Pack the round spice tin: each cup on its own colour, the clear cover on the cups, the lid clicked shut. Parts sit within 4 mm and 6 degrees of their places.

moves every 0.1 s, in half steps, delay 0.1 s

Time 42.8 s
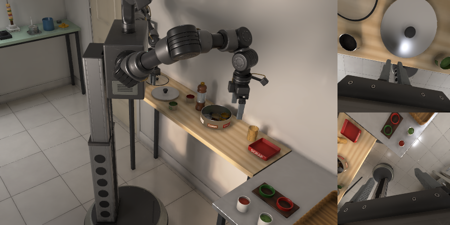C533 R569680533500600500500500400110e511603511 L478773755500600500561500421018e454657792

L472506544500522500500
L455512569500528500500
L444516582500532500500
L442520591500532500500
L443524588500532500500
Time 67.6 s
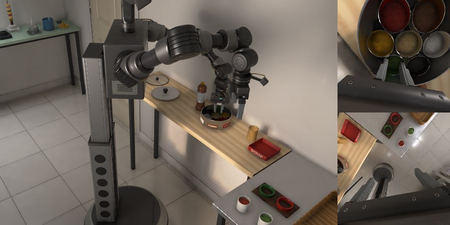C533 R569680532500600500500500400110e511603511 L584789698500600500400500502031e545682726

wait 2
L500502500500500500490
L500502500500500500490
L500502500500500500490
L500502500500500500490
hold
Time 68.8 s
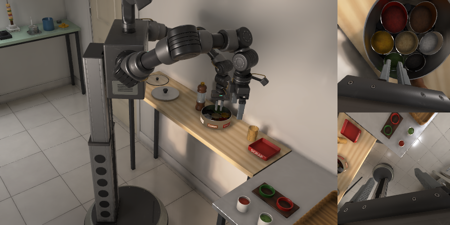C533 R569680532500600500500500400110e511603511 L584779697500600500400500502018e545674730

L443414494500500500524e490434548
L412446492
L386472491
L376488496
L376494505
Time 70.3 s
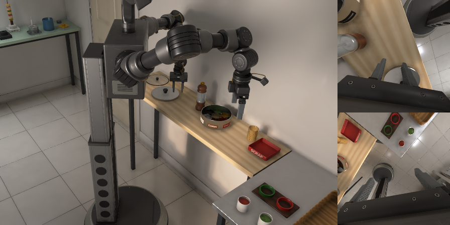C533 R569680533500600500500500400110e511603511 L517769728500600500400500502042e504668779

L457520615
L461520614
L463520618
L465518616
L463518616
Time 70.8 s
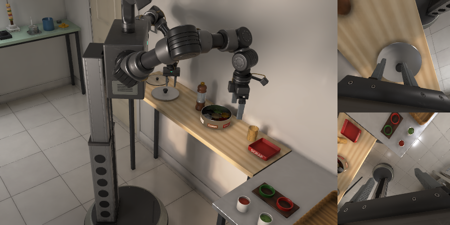C533 R569680533500600500500500400110e511603511 L507774757500600500400500502042e473666790

L463520614
L463520614
L463520616
L461518618
L461518614
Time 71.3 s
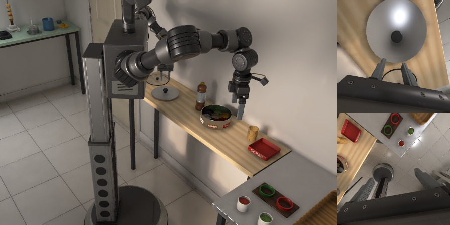C533 R569680532500600500500500400110e511603511 L497779785500600500400500502042e457663792

L459520615
L460518608
L462516596
L470512577
L477510558
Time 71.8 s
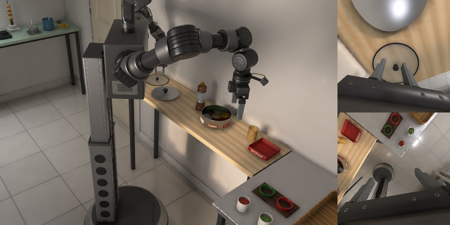C533 R569680533500600500500500400110e511603511 L487783810500600500400500502042e456662792

L485506538
L491504523
L495502511
L499500504
hold
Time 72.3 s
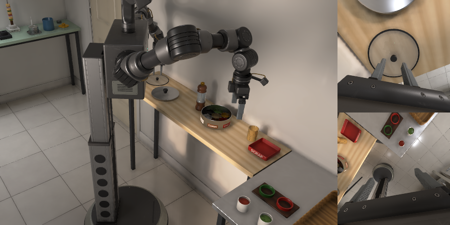C533 R569680533500600500500500400110e511603511 L485784816500600500400500502042e457663792

L500500500
hold
L500504500
L500528500
L500554500
L500556500
L502538500500500500467
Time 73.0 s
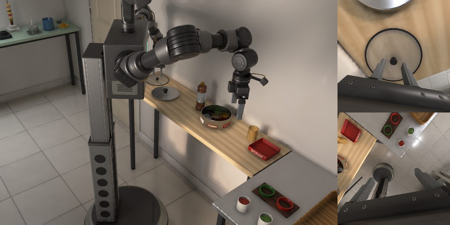C533 R569680532500600500500500400110e511603511 L485792816500600500400500502042e464668791

L500520500
L498510500
hold
hold
hold
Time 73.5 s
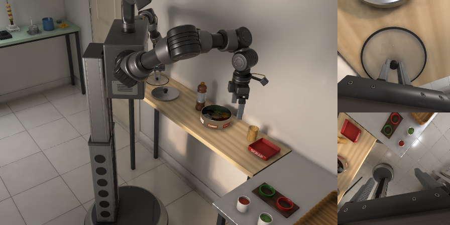C533 R569680532500600500500500400110e511603511 L485795816500600500400500502020e467670791

hold
hold
hold
L500454500
L503410494
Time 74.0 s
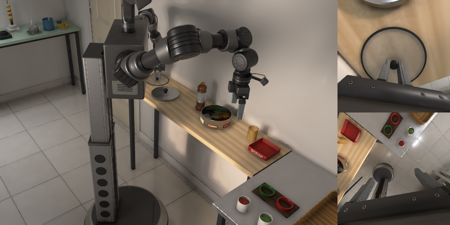C533 R569680533500600500500500400110e511603511 L485793816500600500400500502020e464668791

L511398464
L525414430
L536436404
L540448396
L540458394
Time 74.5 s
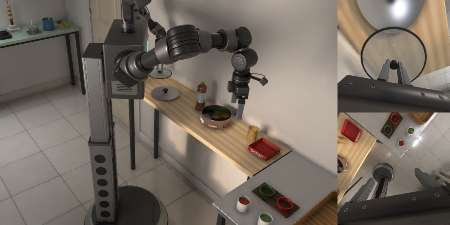C533 R569680532500600500500500400110e511603511 L491773800500600501400500502020e449659791

L542458393
L538458392
L536456392
L536456390
L536458392
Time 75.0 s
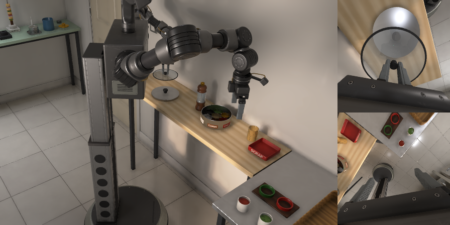C533 R569680533500600500500500400110e511603511 L501762774500600500400500502020e454659792

L538458392
L538458394
L536458392
L536458392
L538456392e620508476
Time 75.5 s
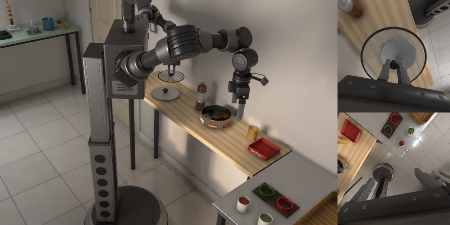C533 R569680533500600500500500400110e511603511 L511752747500600500400500502020e474664790

L538458394e634492462
L540456392e644472448
Re500498500 L540460394e644454434
L544464393e642438418
L548472395e634426403
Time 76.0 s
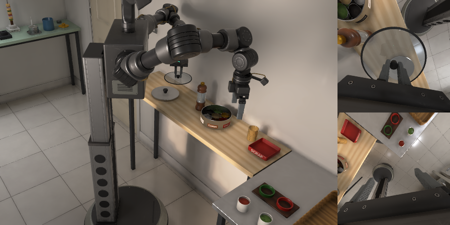C533 R569680533500600500500500400110e511603511 L521742721500600500400500502020e509656777

L555480396e619434397
L563490399e601456398
L572496404
L581498410
L588500421
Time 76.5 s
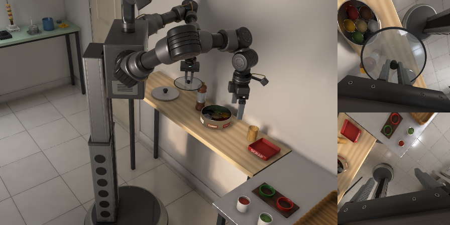C533 R569680532500600500500500400110e511603511 L538740698499600500400499502020e534646752

L596502431
L603506444
L605514454e532506439
L596540467
L578568477
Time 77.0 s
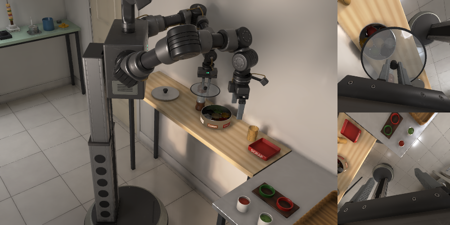C533 R569680532500600500500500400110e511603511 L563743684499600500400499502020e544649736

L555598489
L534610495
L516608502
L506594501
L502572502
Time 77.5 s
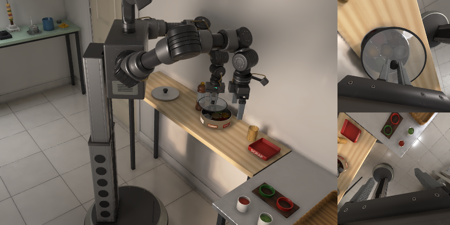C533 R569680533500600500500500400110e511603511 L572767682499600500400499502020e547666728

L500552502
L500534502
L498520502
hold
hold
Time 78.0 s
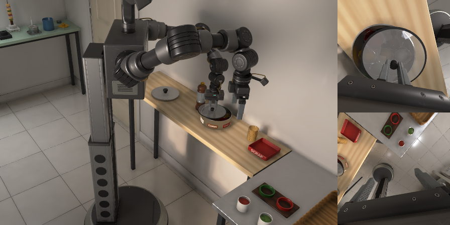C533 R569680532500600500500500400110e511603511 L572776682500600500400500502020e547672727

L500498500
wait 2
L529502502
L553504505
L545510504
L520516501
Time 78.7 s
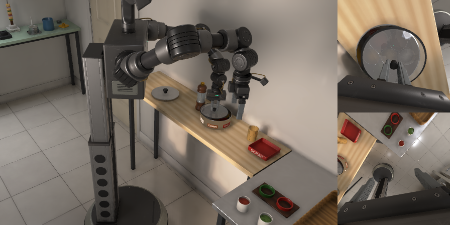C533 R569680533500600500500500400110e511603511 L578776683500600500400500502020e548673723

L502524500
L498528500
L498528500
L500524500
L500518500
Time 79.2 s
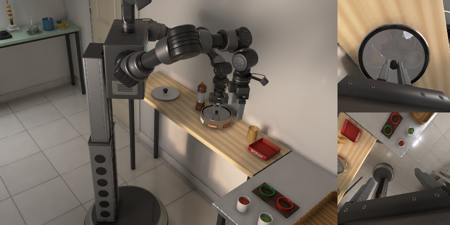C533 R569680533500600500500500400110e511603511 L579782683500600500400500502020e548678721

L500512500
L500506500
hold
hold
hold
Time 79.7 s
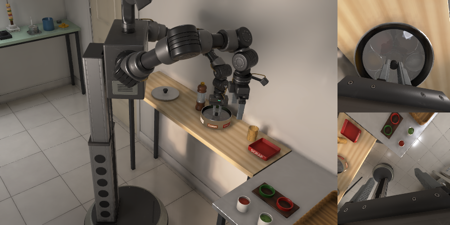C533 R569680532500600500500500400110e511603511 L579785683500600500400500502020e548679721

hold
L500502500500500500522
hold
hold
hold
L500474500
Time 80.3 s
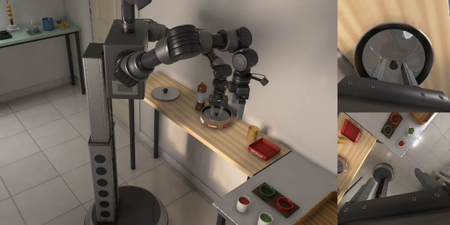C533 R569680532500600500500500400110e511603511 L579785683500600500400500502042e548679721

L500430500
L479406497e502432532
L443416494
L408446494500500500512
L393472498
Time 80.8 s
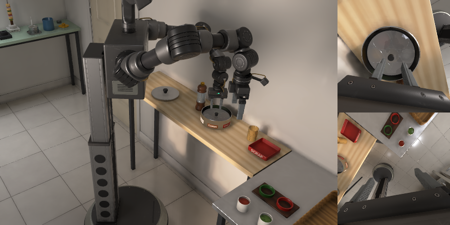C533 R569680532500600500500500400110e511603511 L572769682500600500400500502042e547668729

L388490509
L388500523e482506543
L394504540e477506552
L405508557e470506561
L413510574
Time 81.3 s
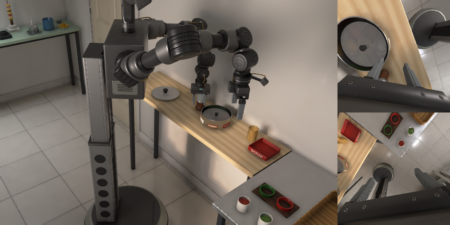C533 R569680532500600500500500400110e511603511 L546767687501600500400501502054e541669741

L425512587
L434514596
L441516599
L445516600
L449518602
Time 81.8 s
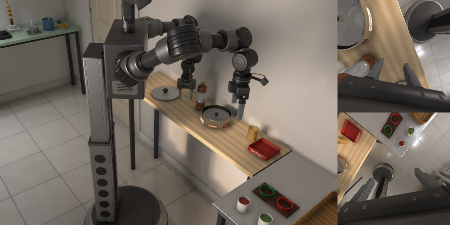C533 R569680533500600500500500400110e511603511 L529770708500600500400500502054e524671764

L451518601e401496586
L451518601
L451518601
L451522603
L451522601
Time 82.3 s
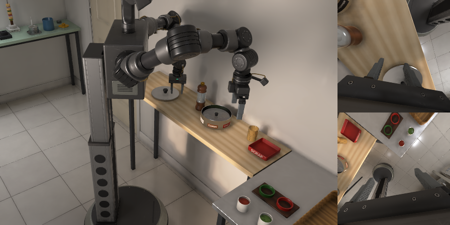C533 R569680532500600500500500400110e511603511 L516775733500600500400500502054e496670783

L451522599
L452522593
L457520583
L463516568
L472512550
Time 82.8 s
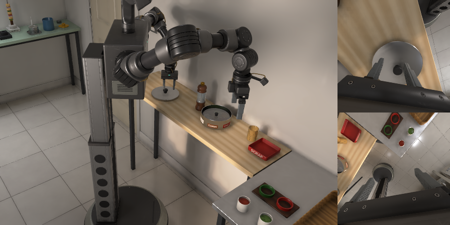C533 R569680533500600500500500400110e511603511 L504780756500600500400500502054e473667790

L482508535
L489506520
L493504509
hold
L500500502
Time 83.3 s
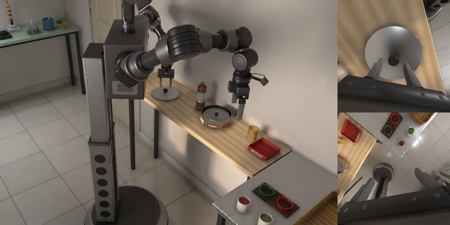C533 R569680533500600500500500400110e511603511 L500782762500600500400500502054e469667791

hold
hold
L502526500
L502552502
L500554502
L500538500500500500466
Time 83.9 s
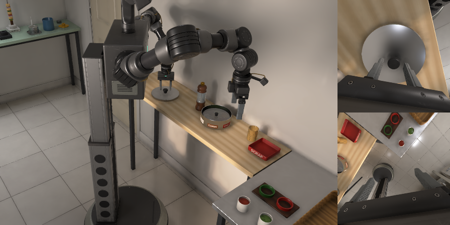C533 R569680532500600500500500400110e511603511 L500790763500600500400500502054e474670790

L500520500
L498510500
hold
L500500498
hold
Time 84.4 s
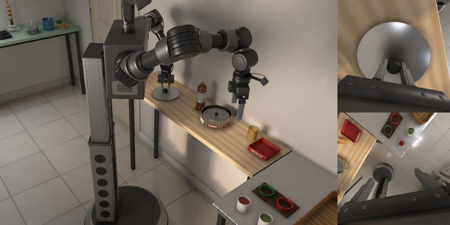C533 R569680532500600500500500400110e511603511 L500793763500600500400500502033e476671789

hold
hold
hold
L500454500
L503410494
L514398466
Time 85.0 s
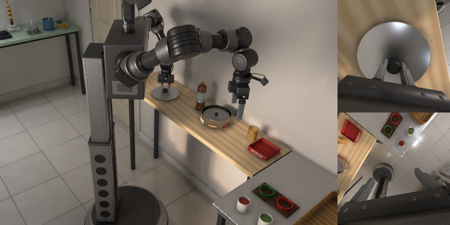C533 R569680533500600500500500400110e511603511 L501788763500600500400500502033e470668790

L523418430
L533444403
L540466392
L541480387
L539486386
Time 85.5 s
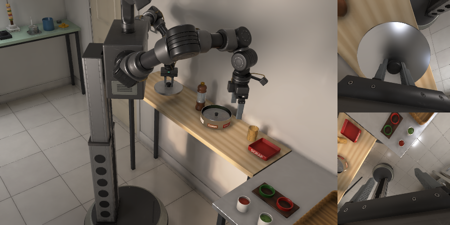C533 R569680532500600500500500400110e511603511 L508772744500600500400500502033e485669787

L535490386
L533492383
L533496383
L535496384
L539498386
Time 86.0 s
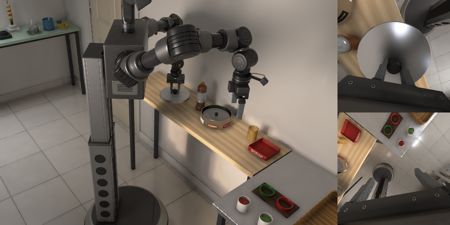C533 R569680533500600500500500400110e511603511 L517770716500600500400500502033e518676768

L544500389
L550500392e589502385
L559500395e583480382
L573500409e563474401
L589502423e545478417
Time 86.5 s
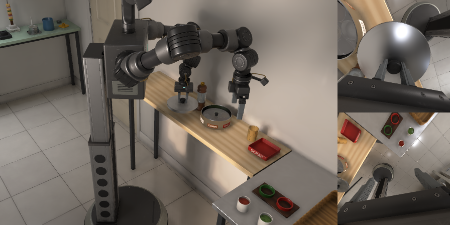C533 R569680533500600500500500400110e511603511 L530771689500600500400500502033e540676741

L602502446e527490444
L610502463e519490459
L603502482
L590504494
L569506501
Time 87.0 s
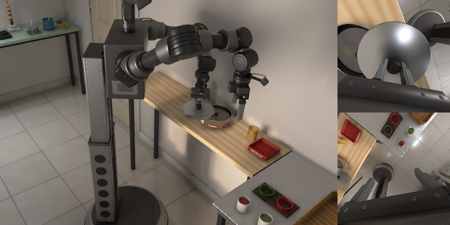C533 R569680533500600500500500400110e511603511 L555772679499600500400499502033e545673731

L551506501
L530504500
L518502502
hold
hold
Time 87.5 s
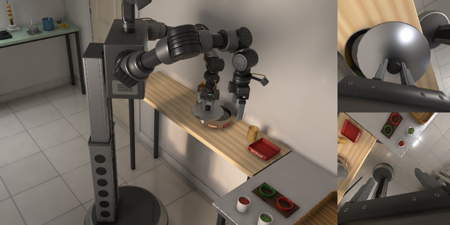C533 R569680532500600500500500400110e511603511 L565773679500600500400500502033e546674729

hold
hold
hold
L527494506
L556490515
L575496518
